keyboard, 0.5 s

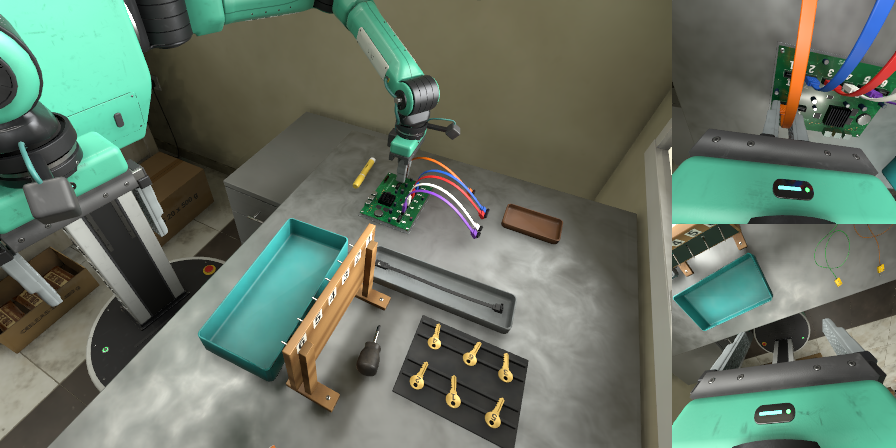R -247 307 248, 0 100 0, -63 0 -78, 110. L 164 569 715, 0 100 1, -48 1 -88, 13. Base. Camera 601, 0 72 69, 100 0 0

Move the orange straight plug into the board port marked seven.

R> a1 L> a1 f2 z15
